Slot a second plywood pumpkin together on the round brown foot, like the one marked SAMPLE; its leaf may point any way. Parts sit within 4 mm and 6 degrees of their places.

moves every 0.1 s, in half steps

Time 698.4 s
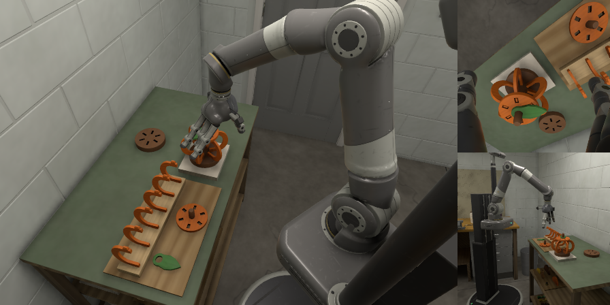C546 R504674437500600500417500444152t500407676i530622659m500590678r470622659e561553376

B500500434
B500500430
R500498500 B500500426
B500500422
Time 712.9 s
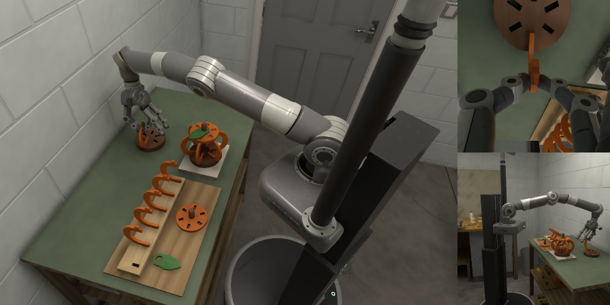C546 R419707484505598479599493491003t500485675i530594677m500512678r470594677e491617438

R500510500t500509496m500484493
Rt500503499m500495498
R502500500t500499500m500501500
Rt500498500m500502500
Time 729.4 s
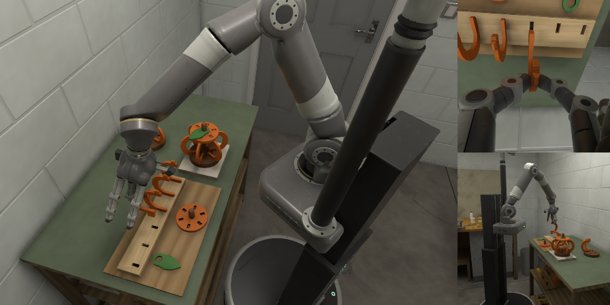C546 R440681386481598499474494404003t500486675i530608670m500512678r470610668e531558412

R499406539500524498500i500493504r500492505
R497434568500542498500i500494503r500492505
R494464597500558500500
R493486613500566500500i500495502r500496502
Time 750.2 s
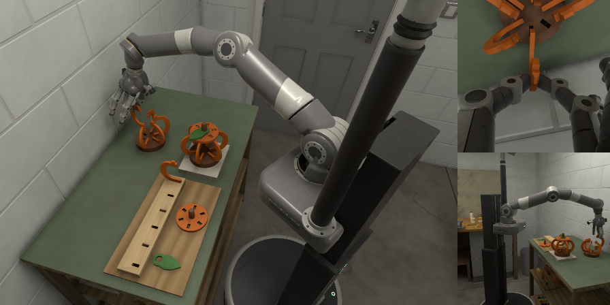C546 R410698507481598506442494419003t500485675i530596676m500512677r470594676e510608462

R502522500
R500506498
hold
hold
hold
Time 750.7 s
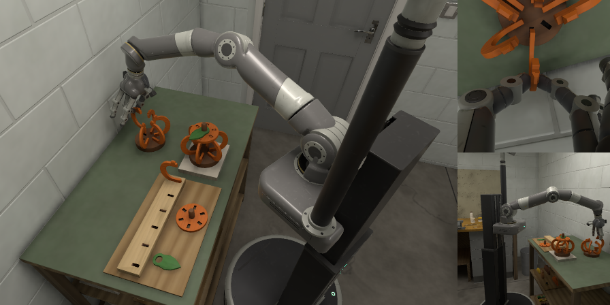C546 R410700507480598506442493419003t500485675i530596676m500512677r470594676e511608463

R500504500
R500508500
R500510498
R500510498502500502500
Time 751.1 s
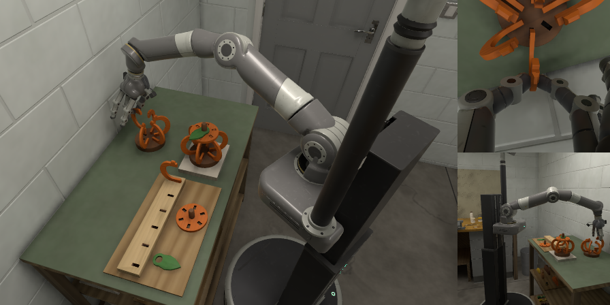C546 R410702507480598506442493419003t500485675i530596676m500512677r470594676e510609463

R500514500
R502516502
R502522502
R500522500
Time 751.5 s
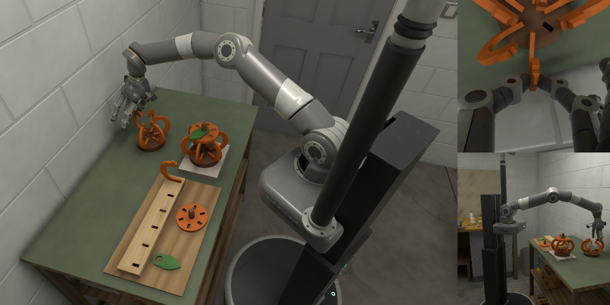C546 R410705507480598507442494419003t500485675i530596676m500512677r470594676e510610464

R500518498
R500512500t500509496m500486494
Rt500503499m500495498
R500500500t500499500m500501500
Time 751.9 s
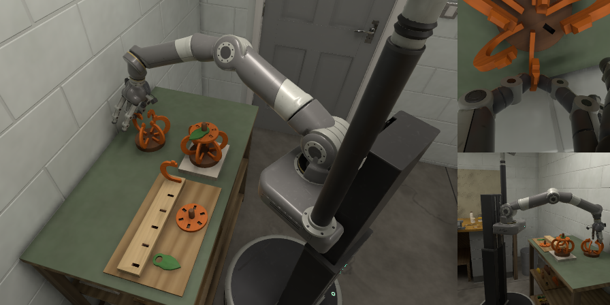C546 R410708507480598507442494419004t500485675i530596676m500512677r470594676e510611464

Rt500498500m500502500
Rt500496500m500503500
Rt500495500m500504500
Rt500494500i500514492m500506500r500514493
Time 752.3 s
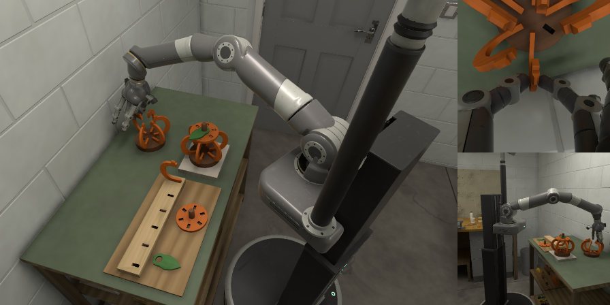C546 R410708507480598507442494419011t500482675i530596676m500516678r470594676e510611464

Ri500520488r500517491
Rt500497501i500522486r500517490
R502494500i500516489r500516489
R502484500i500510492r500514490
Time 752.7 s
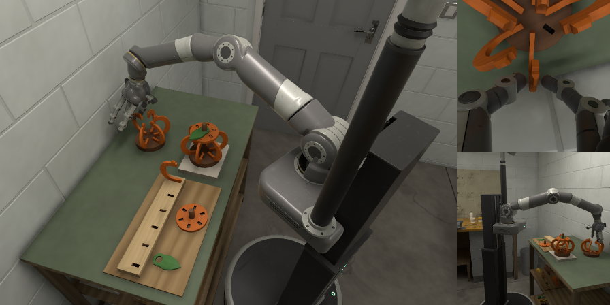C546 R410708507480598507442494419020t500477676i530619662m500521678r470614665e510611464

R502464498i500505495r500510492
R503438495i500503497
R510426486500498498500i500505496r500502498
R524444465500494498500i500503497
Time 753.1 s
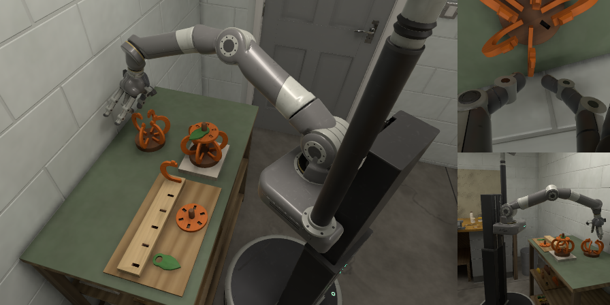C546 R411696506480598507442494418020t500477676i530621660m500521678r470623658e512604462

R536468442500492498500i500504496r500501499
R548486422500488498500i500502498
R557494406498486498500
R564498398498486498500
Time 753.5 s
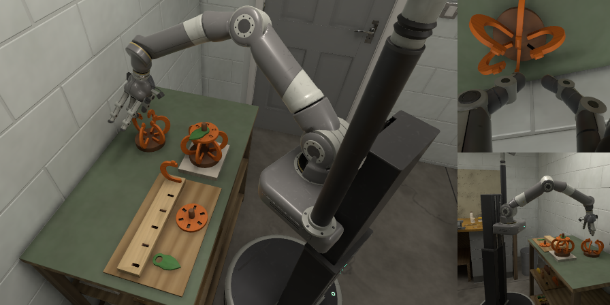C546 R421691489480598505450494414020t500477676i530625657m500521678r470624657e523586459

R566500396498484498500
R566500396497484496500
R564500396499484496500
R563500394499484496500e539452468
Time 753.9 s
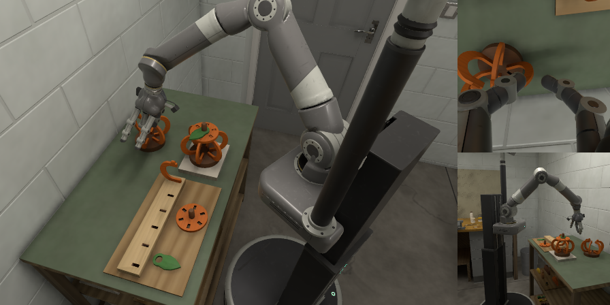C546 R436692466480598503460495408020t500477676i530625656m500521678r470624657e533572451

R563500394497486496500e537458469
R562500401498486498500
R556502408498486498500
R545506426499488496500
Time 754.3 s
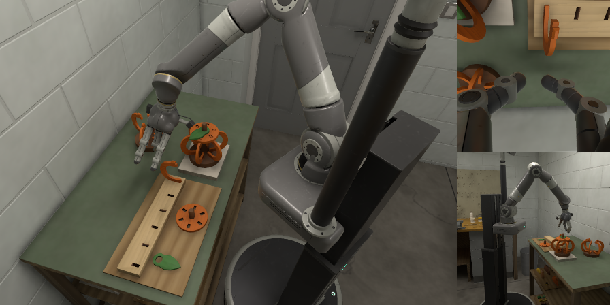C546 R450692443481598501471495405020t500477676i530625656m500521678r470624657e541562442

R531512449499492496500
R516518475498496498500
R504518491
R502510498
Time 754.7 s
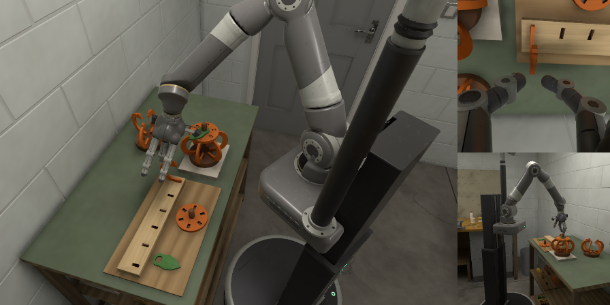C546 R454695436482598500474495403020t500477676i530625656m500521678r470624657e541561440

R500502500
hold
hold
hold
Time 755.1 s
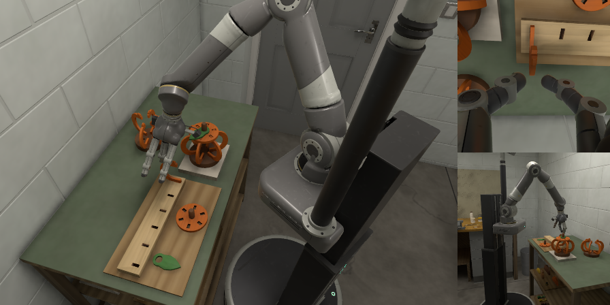C546 R454695436482598499474495403020t500477676i530625656m500521678r470624657e540562440

R500504500
R500510500
R500522500
R500532500
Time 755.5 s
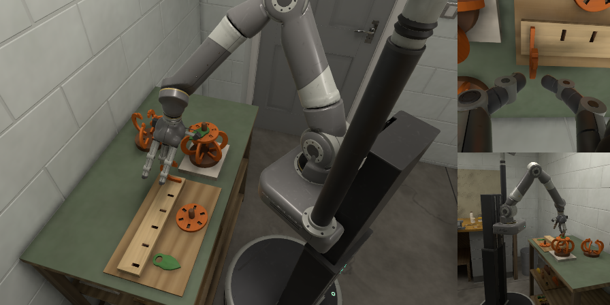C546 R454699436482598499474495404020t500477676i530625656m500521678r470624657e539563441

R500536500
R500532500t500505500m500497501
R500522500m500496501
R500512500t500505500m500496500
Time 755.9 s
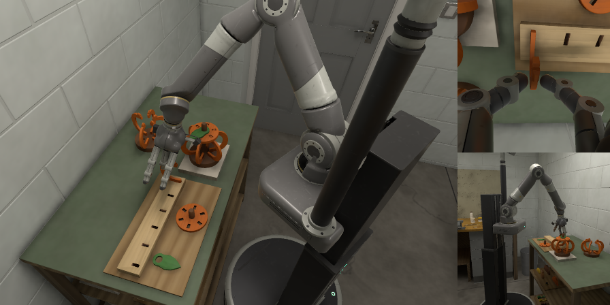C546 R454705436482598499474495404014t500481676i530625656m500518679r470624657e535566442

Rt500505500m500494500
R502502500t500505500m500494500
Rt500505500m500495500
Rt500501500m500498500
R500498500t500505498i500497503m500491496r500498502
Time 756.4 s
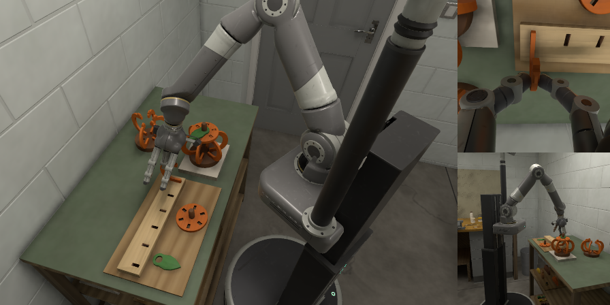C546 R454706436482598499474495403006t500485676i530625656m500514679r470624657e534566442

R500490500t500509495i500493506m500484492r500494505
R500476500t500513494i500493506m500479490r500493506
R498448502i500492506r500492506
R497420507500498500500i500492506r500492506
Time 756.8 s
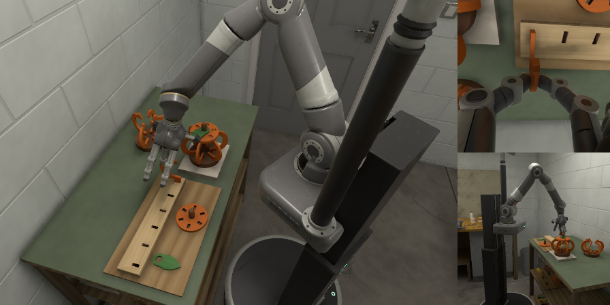C546 R454699436482598500474495403003t500486675i530618663m500512678r470618663e538563441

R485402519500492500500i500492506r500492506
R470396536500488500500i500492505r500492505
R452398558498482500500i500492505r500492505
R437404577498474500500i500492505r500492505
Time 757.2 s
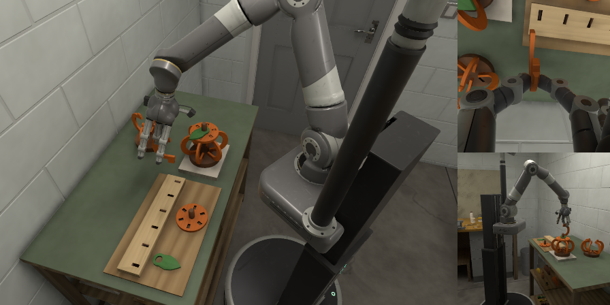C546 R448677444481598498484495401003t500486675i530608669m500512678r470608669e546560441

R429428589498470500500i500492505r500492505
R426458594498470500500i500492504r500492504
R423482596500468500500
R424496594500468502500i500496502r500495502
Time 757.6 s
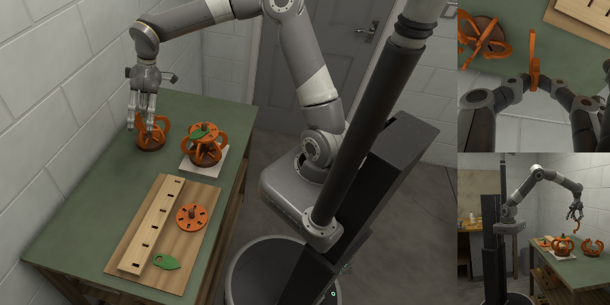C546 R432666464483598492508494401003t500486675i530598675m500512678r470598675e538571454

R431504585500472502500i500496502r500496502
R438504579500474502500
R443512572500476502500
R449524563500480502500
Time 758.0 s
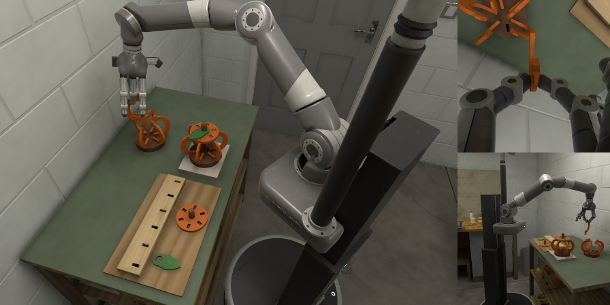C546 R418666481484598487529492405003t500486675i530595676m500512678r470595676e523589461

R452534558503482504500
R460552548503486504500
R470574536500488502500
R482588524
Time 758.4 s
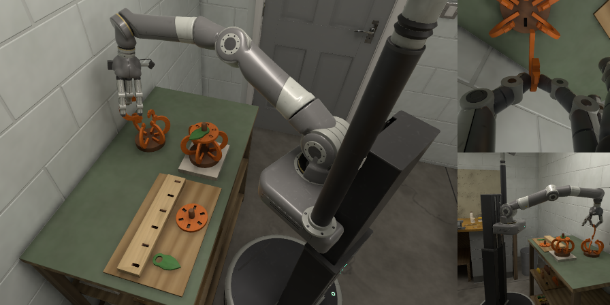C546 R409678492485598485541492409003t500486675i530595676m500512678r470594676e510608462

R492592510502498502500
R498582500
R500568500
R500546502
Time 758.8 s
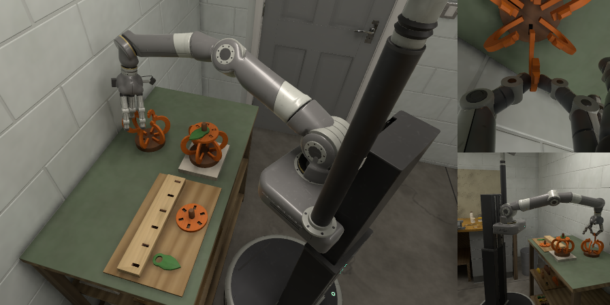C546 R408696493485598486542493409003t500486675i530595676m500512678r470594676e508616464

R502526500
R500508500
hold
R500500500
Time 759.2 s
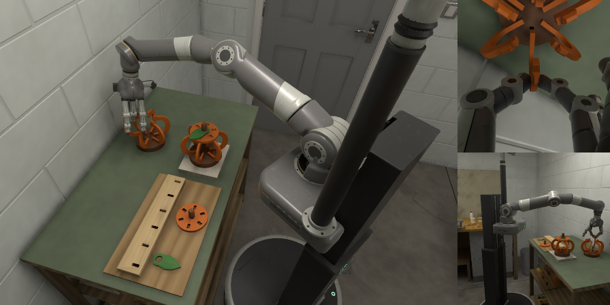C546 R408700493484598486541493409003t500486675i530595676m500512678r470594676e508617465

hold
hold
hold
R500504500
R500506500
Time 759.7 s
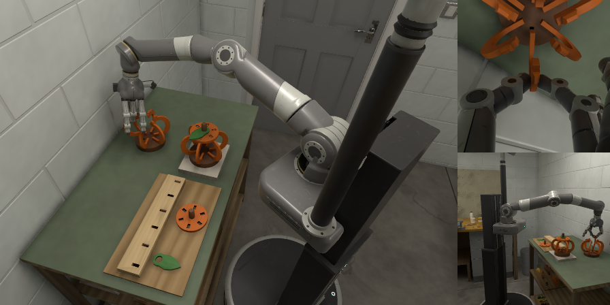C546 R408700493484598486541494409003t500486675i530595676m500512678r470594676e509617465

R502508500
R502510500
R500514502
R500520500
